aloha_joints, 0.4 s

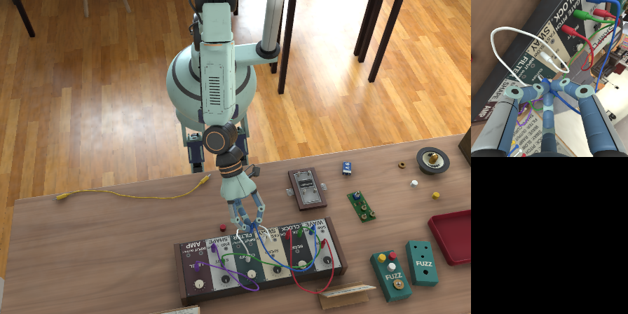R joints 7 24 115 112 17 -130, 576 -4 146, 64 19 -75, 72 20 66, 6, tips 0 -9 144, 12 4 145, -11 3 146. Torso joints 263. Base. Camera 1114 -157 1199, -58 12 -80, 19 98 1
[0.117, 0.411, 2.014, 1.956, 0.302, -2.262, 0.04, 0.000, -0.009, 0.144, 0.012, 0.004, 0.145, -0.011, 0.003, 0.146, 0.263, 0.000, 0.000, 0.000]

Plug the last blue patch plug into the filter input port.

[0.121, 0.477, 2.037, 2.254, 0.373, -2.575, 0.00, 0.000, -0.007, 0.144, 0.001, 0.002, 0.139, 0.000, 0.001, 0.140, 0.263, 0.000, 0.000, 0.000]
